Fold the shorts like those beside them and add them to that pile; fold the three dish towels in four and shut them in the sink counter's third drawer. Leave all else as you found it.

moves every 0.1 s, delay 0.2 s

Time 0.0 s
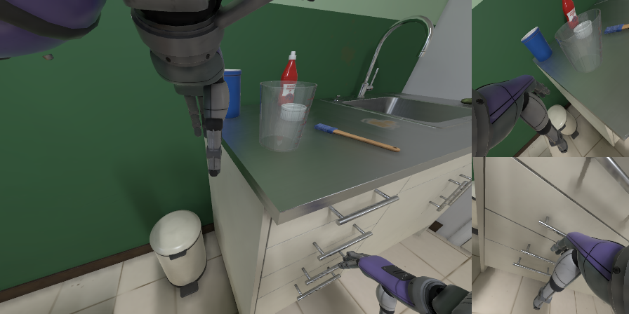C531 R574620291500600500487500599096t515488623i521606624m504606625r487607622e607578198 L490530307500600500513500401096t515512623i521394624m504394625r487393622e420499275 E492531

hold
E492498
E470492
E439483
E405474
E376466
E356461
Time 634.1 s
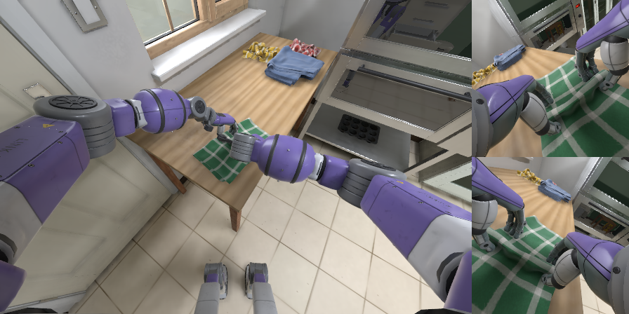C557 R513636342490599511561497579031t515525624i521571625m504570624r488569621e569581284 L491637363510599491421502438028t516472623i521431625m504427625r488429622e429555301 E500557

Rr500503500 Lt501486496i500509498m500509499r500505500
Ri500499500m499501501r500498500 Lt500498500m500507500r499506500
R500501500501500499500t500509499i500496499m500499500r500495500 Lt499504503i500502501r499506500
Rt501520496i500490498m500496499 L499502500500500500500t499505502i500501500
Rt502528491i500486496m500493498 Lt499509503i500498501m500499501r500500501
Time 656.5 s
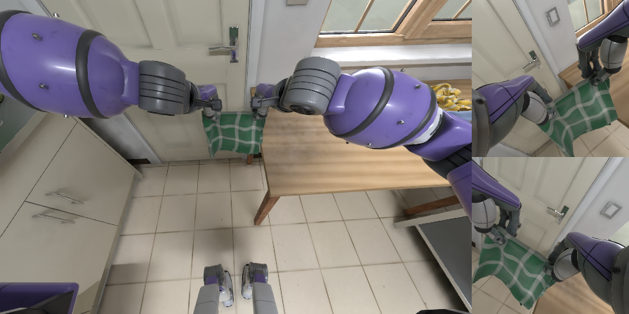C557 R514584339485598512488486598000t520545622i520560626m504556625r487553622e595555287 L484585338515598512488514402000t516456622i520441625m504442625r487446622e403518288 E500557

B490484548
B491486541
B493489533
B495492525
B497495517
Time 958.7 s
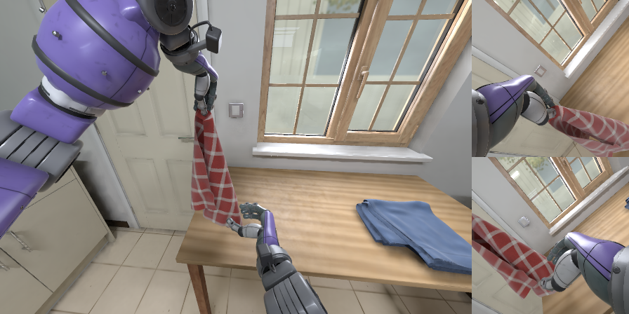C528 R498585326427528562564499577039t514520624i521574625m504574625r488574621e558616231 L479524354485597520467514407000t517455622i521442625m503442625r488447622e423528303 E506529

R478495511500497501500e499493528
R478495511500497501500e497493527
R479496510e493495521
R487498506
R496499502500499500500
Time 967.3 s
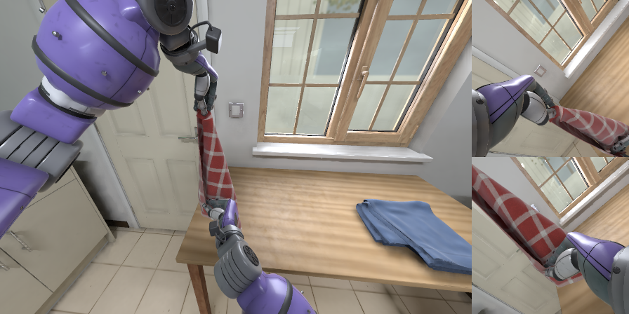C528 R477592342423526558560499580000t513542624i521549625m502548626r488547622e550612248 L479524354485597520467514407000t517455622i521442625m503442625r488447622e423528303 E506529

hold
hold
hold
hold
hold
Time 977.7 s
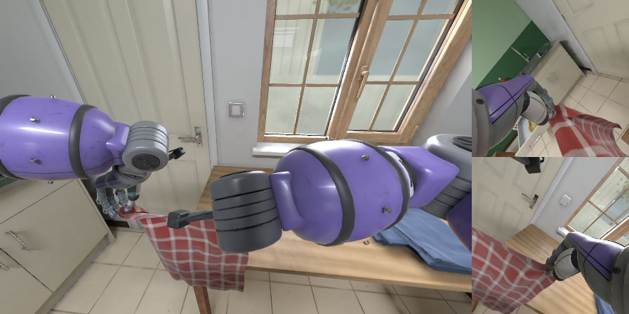C528 R499581318501598520506480598000t512543624i521549625m502549626r488547622e572535294 L430581323484598487594510466000t517455622i521442625m504441625r488447622e400514285 E506528

R500523505 L499523506497490501500e511509514
R500522507 L499522508497490500500
R501522507 L499521508497490500500
R500521507e499509499 L500520509498490501500
R501521508e499509498 L500521509498491501500
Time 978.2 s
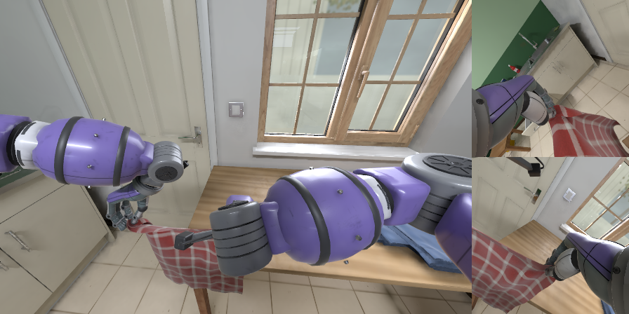C528 R499591320501598519506480598000t512543624i521549625m502549626r488547622e571542294 L430592325486597479598510482000t517455622i521442625m504441625r488447622e406519292 E506529

R501515511e500505499 L500514512498495500500
R502509515 L500507515
R502504517 L501503517
R502502518e502506498 L502502518
R502503518e502507498 L502503518
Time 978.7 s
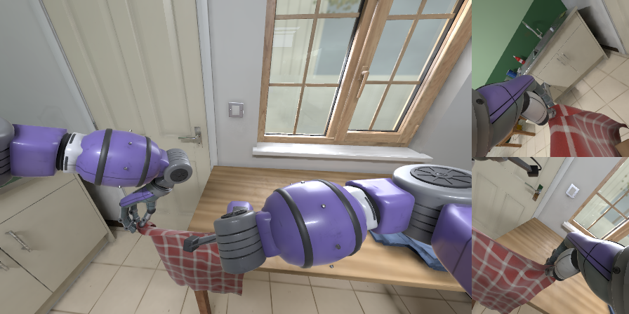C528 R499599326502598519506481598000t512543624i521549625m502549626r488547622e572544294 L430599331488596474599510492000t517455622i521442625m504441625r488447622e412524297 E506529

R502504518 L501503518
R502503519 L501503517
R502502517 L501502516
R502501511 L501502511
R501501504 L500501504
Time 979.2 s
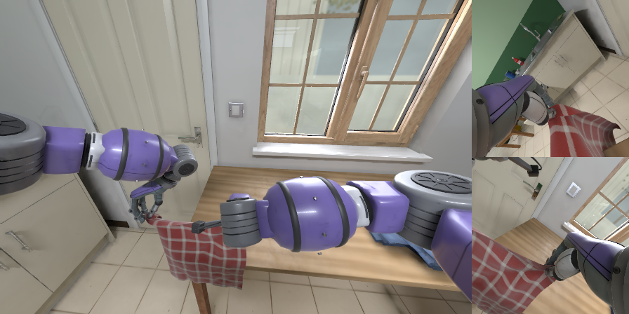C528 R500601335502598519506481598000t512543624i521549625m502549626r488547622e572547294 L431601341488596474599510492000t517455622i521442625m504441625r488447622e418526300 E506529

hold
hold
hold
hold
hold
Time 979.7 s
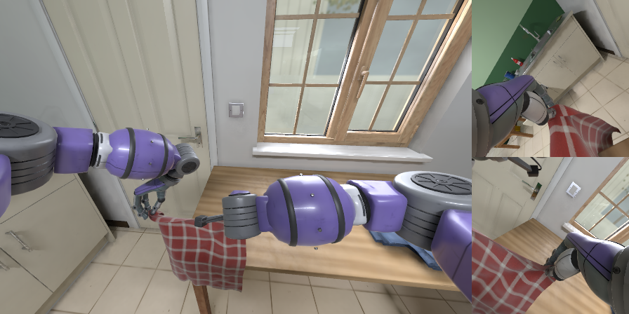C528 R500601337501598520506480598000t512543624i521549625m502549626r488547622e573547294 L431601343488596474599510492000t517455622i521442625m504441625r488447622e418527301 E506529

hold
E501505
E504523
E508548
E511566
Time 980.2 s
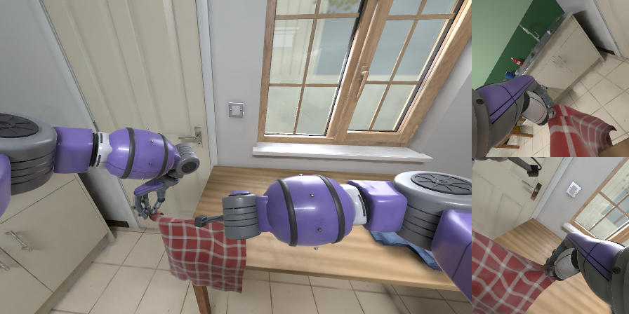C529 R500601337501598520507480598000t512543624i521549625m502549626r488547622e573547294 L432601343488596474599510492000t517455622i521442625m504441625r488447622e419526301 E506529

E510564
hold
hold
hold
hold
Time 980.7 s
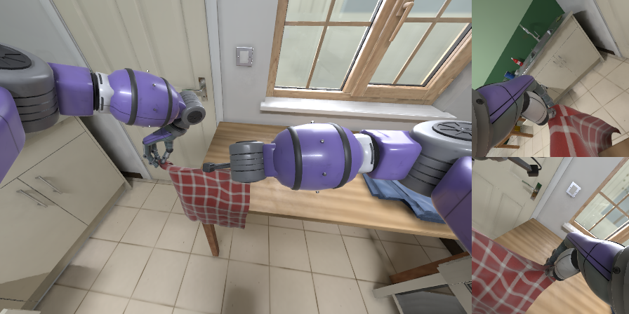C545 R505596339502598519511480597000t512543624i521549625m502549626r488547622e575541292 L437596347487596475599510488000t517455622i521442625m504441625r488447622e422521306 E508545

hold
hold
hold
hold
hold
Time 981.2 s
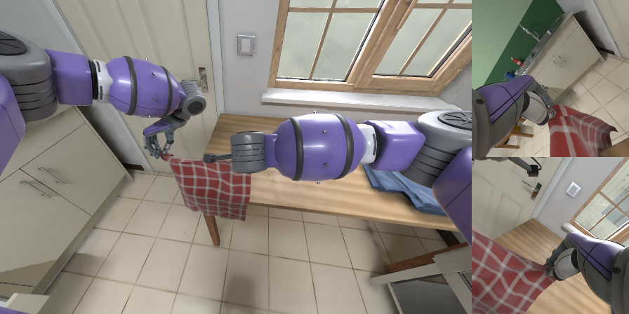C545 R505595339502598519511480597000t512543624i521549625m502549626r488547622e575541292 L437595348487596475599510488000t517455622i521442625m504441625r488447622e422521306 E508546

hold
hold
hold
hold
R508500499 L508500498
R517501497 L516501497
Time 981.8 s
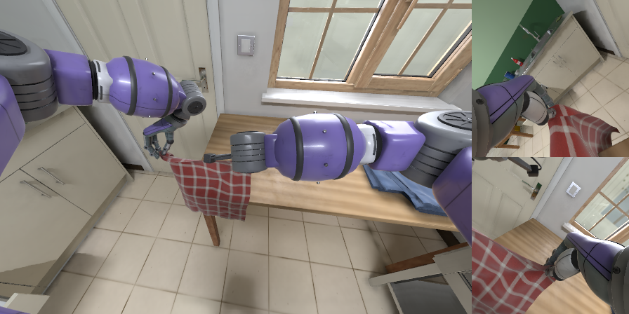C545 R505595339502598519511480597000t512543624i521549625m502549626r488547622e575541292 L437595348487596475599510487000t517455622i521442625m504441625r488447622e422521306 E508546

R521501496 L521501497
R521501496e518496492 L520501497
R520501496e517495491 L519501496
R520501497 L519502496
R521501497 L520501497
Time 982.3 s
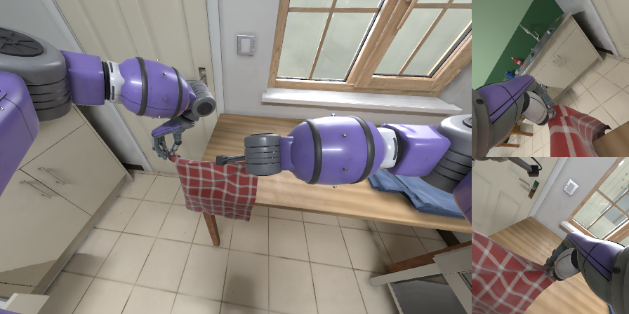C545 R515596337502598519511480597000t512543624i521549625m502549626r488547622e584540288 L446596346487596475599510488000t517455622i521442625m504441625r488447622e427522308 E508546

R521502496 L520502496
R520501496 L520501496
R520501497 L519501496e515498503
R520502496 L519502496e515499503
R519502496 L519502496
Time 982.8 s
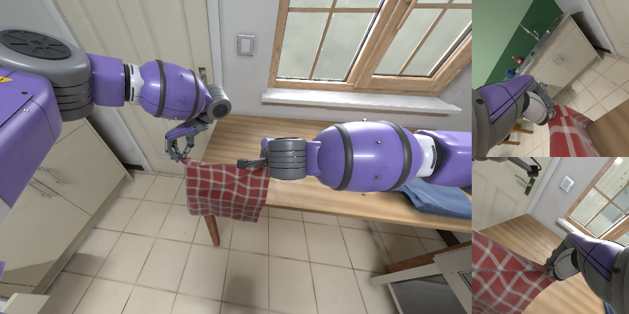C545 R524597336502598519511480597000t512543624i521549625m502549626r488547622e594540282 L456597344487596475599510488000t517455622i521442625m504441625r488447622e435523311 E508546

R519502496e514497488 L519503496
R519502496e514496487 L519502496
R520502495e514497486 L519502496
R520503495 L519502496
R520503496 L518503495e517499501
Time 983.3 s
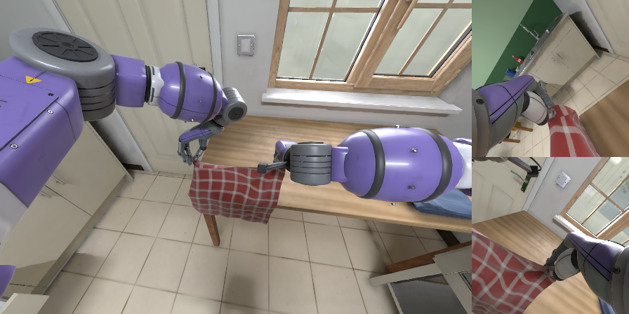C545 R534597333502598520511480597000t512543624i521549625m502549626r488547622e602539274 L466597342487596475599510488000t517455622i521442625m504441625r488447622e443524312 E508546

R519502496 L518502495e519494500
R519502496 L518502496e518496500
R517503496 L517503497
R511501498 L511501498
R504500499
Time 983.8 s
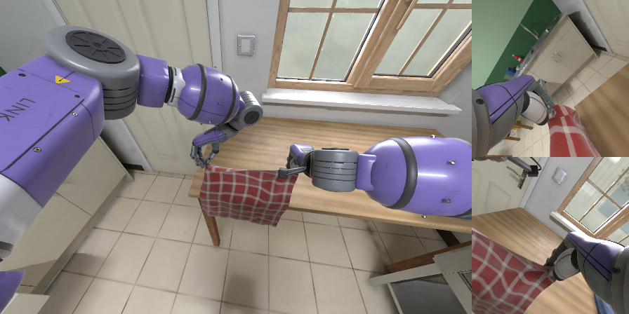C545 R544599331502598519511480597000t512543624i521549625m502549626r488547622e609539266 L476599339487596475599510487000t517455622i521442625m504441625r488447622e452523312 E508546

hold
R500500500
hold
hold
hold
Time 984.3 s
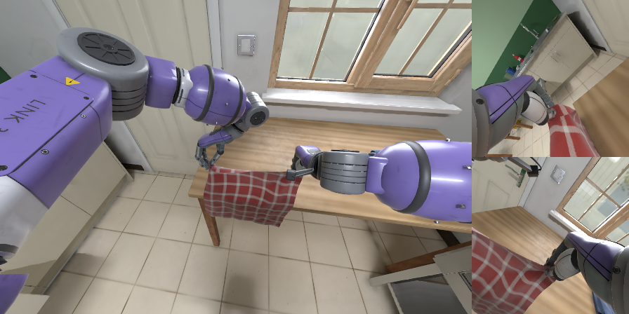C545 R546599331502598519511480597000t512543624i521549625m502549626r488547622e609539265 L478599339487596475599510487000t517455622i521442625m504441625r488447622e452524312 E508546

hold
R500502505 L500502505
R501504510 L500504510500501500500
R501506513 L500505513
R500505513 L499505513500501500500
R500505512 L499505512501502500500
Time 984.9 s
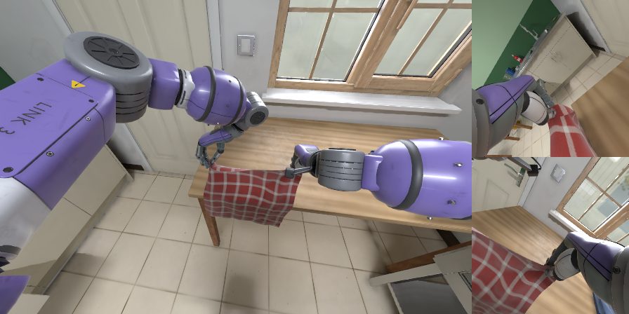C545 R546601335502598519511481598000t512543624i521549625m502549626r488547622e608539267 L478600343487596475599510487000t517455622i521442625m504441625r488447622e454525312 E508546

R500505512 L499505512
R500505512 L500506512500501500500
R501505512 L500506512500501500500
R501504507 L500503508
hold
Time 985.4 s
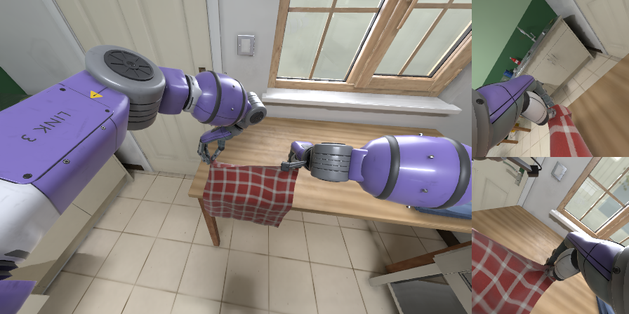C545 R546603341502598519511481598000t512543624i521549625m502549626r488547622e606541269 L478603350486596475598510485000t517455622i521442625m504441625r488447622e458529312 E508546

hold
hold
hold
B501500500
B507500500
B519500500
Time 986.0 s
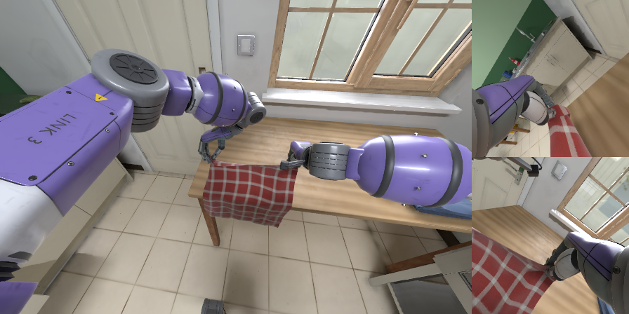C545 R546604341502598519511480597000t512543624i521549625m502549626r488547622e606541270 L478603350486596476598510484000t517455622i521442625m504441625r488447622e458529312 E508546

B532500500
B544501500
R501502504 B554501500
B560501500
B564501500
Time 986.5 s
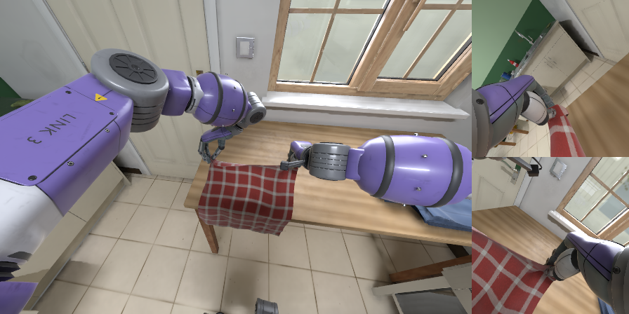C545 R546604341502598519511480597000t512543624i521549625m502549626r488547622e606541270 L478603350486596476598510484000t517455622i521442625m504441625r488447622e458529313 E508546

B564501500
B562501500
B556501500
B548501500
B536501500
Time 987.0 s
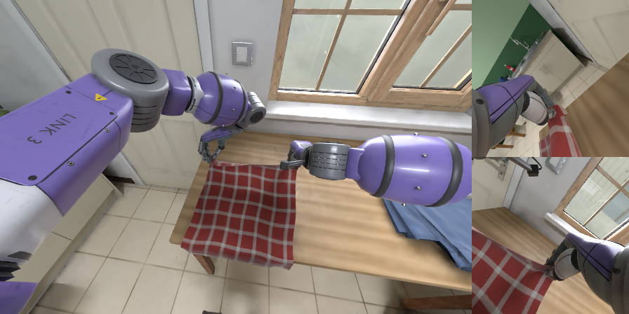C546 R546604341502598519511481598000t512543624i521549625m502549626r488547622e605541267 L478603350486596476598510484000t517455622i521442625m504441625r488447622e458529309 E508546

B523500500
B510500500
hold
hold
hold
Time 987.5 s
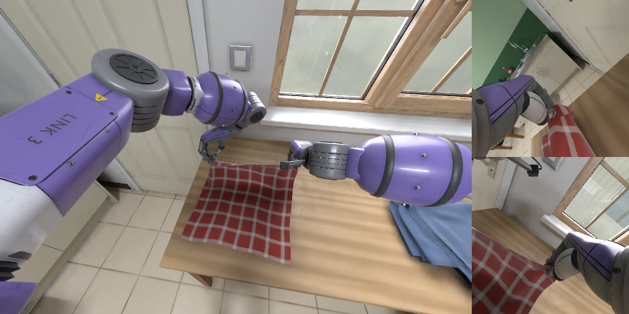C546 R546604341502598519511481598000t512543624i521549625m502549626r488547622e606541270 L478603350486596476598510484000t517455622i521442625m504441625r488447622e458529312 E508546

hold
hold
hold
hold
hold
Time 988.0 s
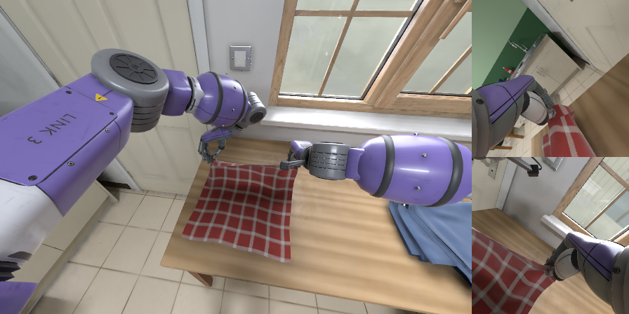C545 R546603341502598519511480597000t512543624i521549625m502549626r488547622e606541270 L478603350486596476598510484000t517455622i521442625m504441625r488447622e458529312 E508546

E500502
E494514
R500500500 L500500500 E484534
E476549
E478545
hold
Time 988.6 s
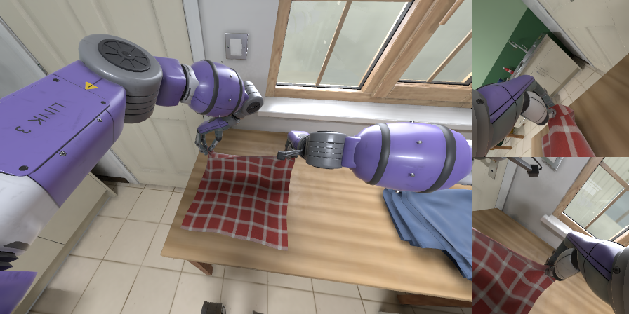C551 R541602344501598520506480598000t512543624i521549625m502549626r488547622e604539276 L472601350488596475599510489000t517455622i521442625m504441625r488447622e454527311 E506552

hold
hold
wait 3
R500500499 L500500499
R500503492 L499503493500501500500
R499505484501501500500 L498505486
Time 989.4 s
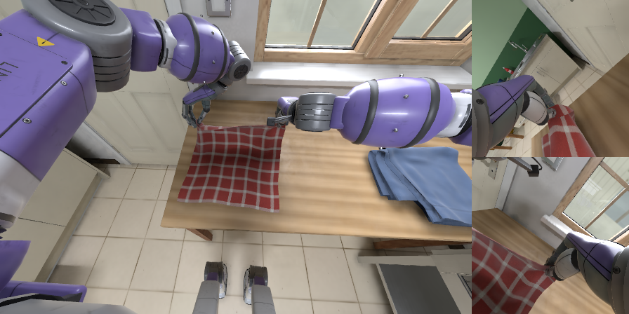C557 R535600347500598520501480598000t512543624i521549625m502549626r488547622e601537283 L466600349489596475599510494000t517455622i521442625m504441625r488447622e450526310 E503557

R498506480 L498506483501501500500
R498507480 L498506483501502500500
R499507480500501500500 L498507483
R499508480 L499507483500502500500
R498508478501501500500e502505497 L498508480501502500500
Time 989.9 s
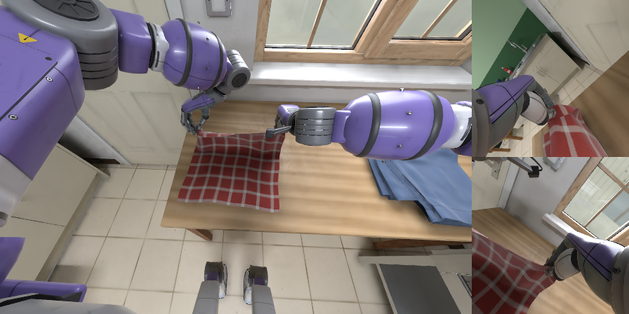C557 R534603339500598521502479598000t512543624i521549625m502549626r488547622e603541280 L466603342488596476599510492000t517455622i521442625m504441625r488447622e444525310 E503557

R498510475 L497509478501503500500
R497510474 L497510476500503500500e491498499
R498511475501501500500 L497510476500503500500e492499499
R498511475 L497510476500503500500e493501499
R498511475 L497511477500503500500e493502499
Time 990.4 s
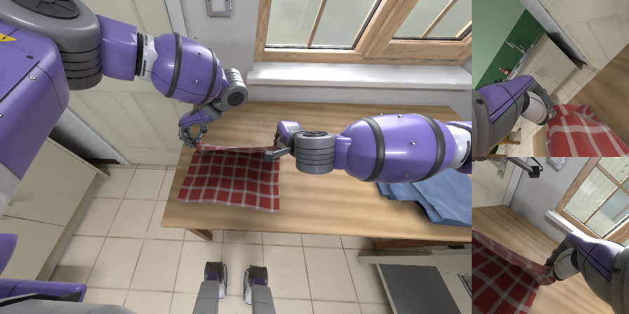C557 R533607327500598522504478597000t512543624i521549625m502549626r488547622e604545278 L465607331487597478599510487000t517455622i521442625m504441625r488447622e439524309 E503557

R498511477500500499500 L498511479500503500500
R499512479500501499500 L498511481500503500500
R499511481 L498511483501502500500
R499512481501501500500e497510498 L498512482501502500500
R499511481 L498511482500502500500
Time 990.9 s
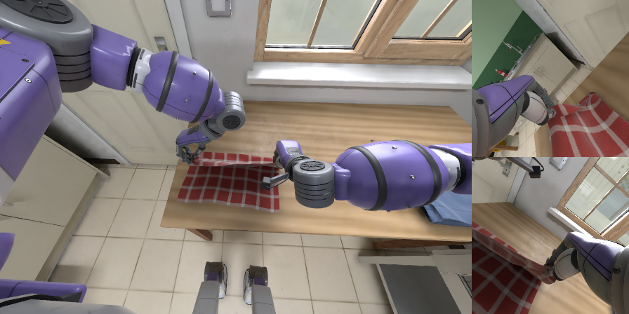C557 R532613314501597523505477597000t512543624i521549625m502549626r488547622e604552276 L463613319486597480598510482000t517455622i521442625m504442625r488447622e437526309 E503557

R498511481 L498511482500502500500
R499512481 L498511483500502500500
R499512481500501500500 L498511483500503500500
R499512483 L498512484501503500500
R499511485 L498512485501502499500e496514499
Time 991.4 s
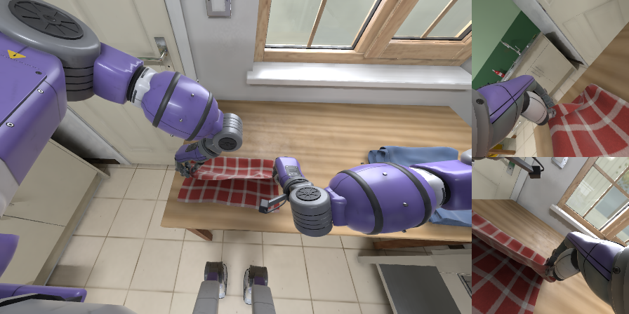C557 R532619304501597524506476597000t512543624i521549625m502549626r488547622e602559274 L463619310486597481597510478000t517455622i521442625m504442625r488447622e437530309 E503557

R499512486500501499500e494510500 L499512485501502499500e479539492
R498512486 L498512486502502500500e472551487
R498512487 L496512487502501500500e477547484
R499511487 L497511488502501500500e484537486
R500510490 L498509490e491524490
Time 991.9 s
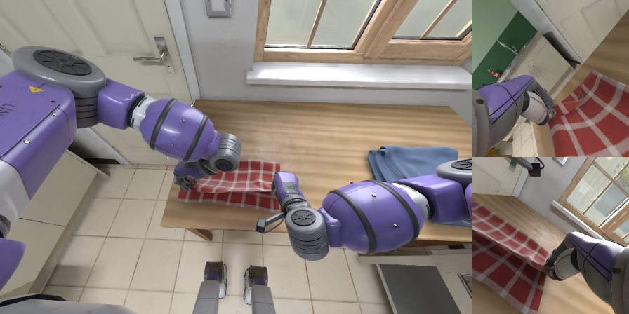C557 R531625296502597524507476597000t512543624i521549625m502549626r488547622e599565273 L462625302486598484596510474000t517455622i521442625m504442625r488447622e428548305 E503557

R500508494 L499508493500501500500e496514494
R500506496 L499506496500501500500e499508496
R500507496e501507492 L499507496500501500500e499508497
R501507496e502509490 L499506496e499507497
R501506496e502508490 L499506496500501500500e499507497
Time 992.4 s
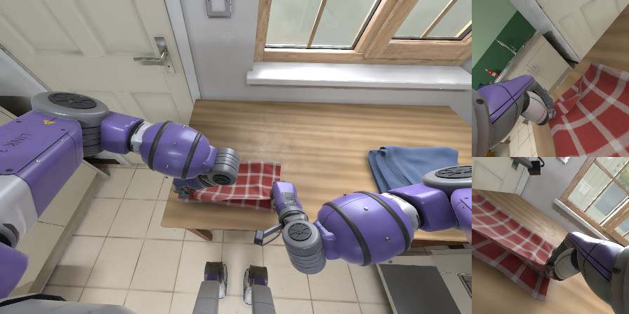C557 R530630292502597524507476597000t512543624i521549625m502549626r488547622e598568271 L461630298486598485596510473000t517455622i521442625m504442625r488447622e426556301 E503557

L499504498
R501501500
hold
R501500500
hold
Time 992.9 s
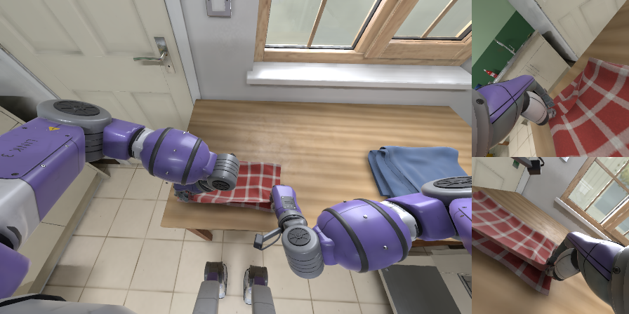C557 R530632291502597524507476597000t512543624i521549625m502549626r488547622e599571269 L461631297486598485595509472000t517455622i521442625m504442625r488447622e425558300 E503557

hold
R500502500 L498502501501501500500
R499504500501501500500 L498504501501502500500
R498505500 L498505501501503500500
R499505500501500500500 L497504500
R499505500 L497504500500502500500
R499505499 L497504501500503500500
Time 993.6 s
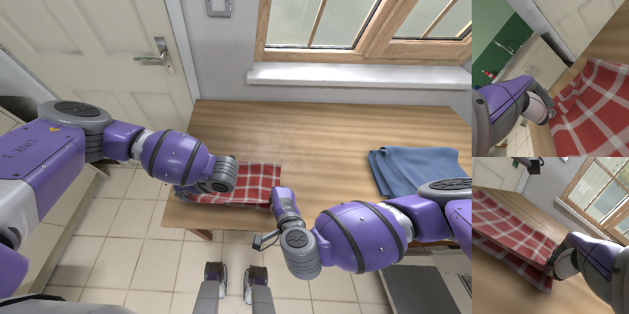C557 R529633291502597525508475596000t512543624i521549625m502549626r488547622e598572268 L461633297486598487595509469000t517455622i521442625m504442625r488447622e425558300 E503557

R499503500 L498503501
hold
hold
hold
hold
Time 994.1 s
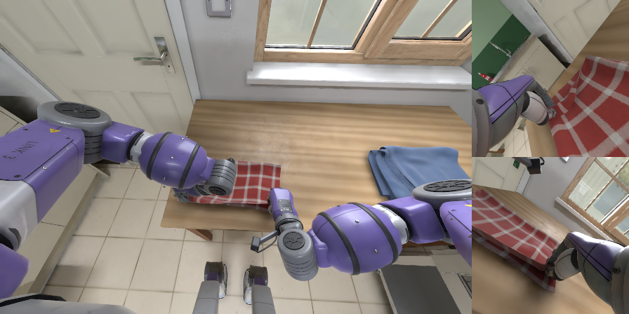C557 R529635290502597526508474596000t512543624i521549625m502549626r488547622e597573268 L460634297486598488594509467000t517455622i521442625m504442625r488447622e425559300 E503557

R501500500t506526488i498484492m503491495r500501500 L499500500t501482492i499516494r500499500
R501500499t504516494i499491496m503495497r500503500 L497500501t500493497i500509497m500504498r500496500
Rt503498500i500507501m501506499r500506499 L496500501t499507502i501500500m500499500r500493500
R501500499t502498501i500503500m501503499r500505500 L497500501t498511502i501498500r500493500
R501500499t502491501i499510501m500509499r500508500 L498500500501500500500t498516503i500493500m500493501r500492500
R500500499t502494501i499503499m501504499r500504501 L498500500t499509501i500497500m500498500r500498500
R500500499t501491500i499507499m500507500r500508500 L497500500t500508500i500494500m500494500r500494500
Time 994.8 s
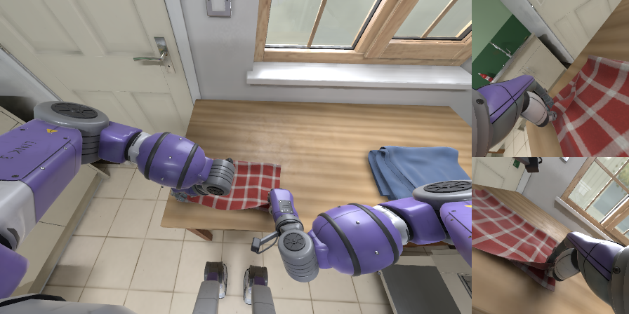C557 R529635290502597526508474596004t515538625i521557626m504556625r488555621e597573268 L458635297486598488594510467015t515468624i521438626m504438625r488438621e424558300 E503557

R500500498t500490500i500509499m500509500r500511500 L497500501i500495500m500495500r500494500
R500500496t499491500m500509500r500511500 L495500501500501500500
R500500495 L492500500500502500500
R499499494e501505492 L490500500500503500500
R499500493e502506489 L490500500
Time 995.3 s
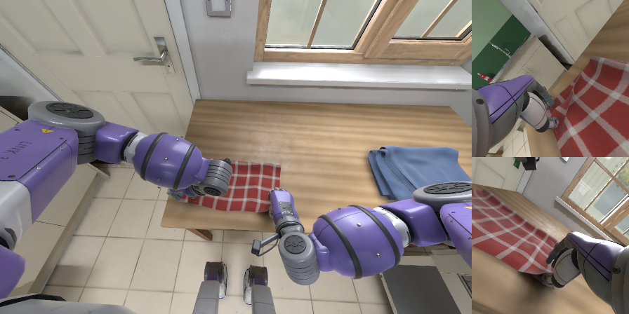C557 R529635288502597526508474596025t515527625i521567625m504567625r488567622e597574267 L456635297486598489593510466025t515473624i521433626m504433625r488432622e421558299 E503557

R500500493499500500500e502504492 L491499501501502500500
R500500494 L491500501501503500500
R500500494 L491500501501503500500
R501500494 L491500500
R505499494498500500500 L490499500501502499500
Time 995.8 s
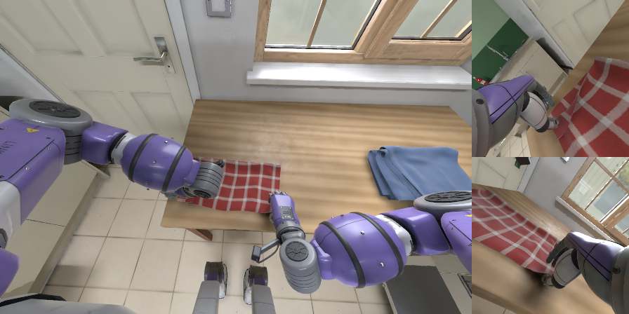C557 R529635285502597525508475597026t515526625i521567625m504567625r488568622e598576263 L451635298485598490592510461026t515473624i521433626m504433625r488432622e417556298 E503557

R510498495497499500500 L490498501501503499500
R513498496497499500500 L489497501501504500500
R513498497497499500500 L490498501501504500500e492492498
R513498497497499501500 L490498500502503499500e491492498
R513498498497499501500t500499499i500501500m500501500r500501500 L489497501502503499500t500501501i500499500m500499500
